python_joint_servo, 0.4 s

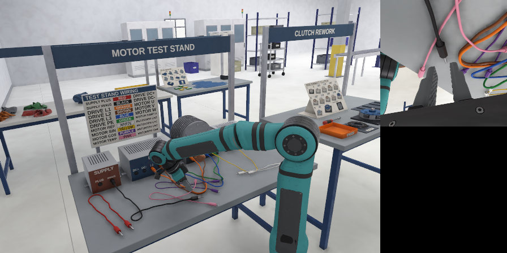R joints -31 -6 116 -20 93 140, 470 155 75, -14 -48 -87, 96 -28 0, 20. Base. Camera -438 643 735, 82 -46 -33, -51 -86 -5
arm.servo_j([-0.537, -0.110, 2.032, -0.350, 1.615, 2.447])
arm.gripper.move(0.020)
base.move(0.000, 0.000, 0.000)

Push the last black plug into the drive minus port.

arm.servo_j([-0.484, -0.131, 2.136, -0.370, 1.520, 2.431])
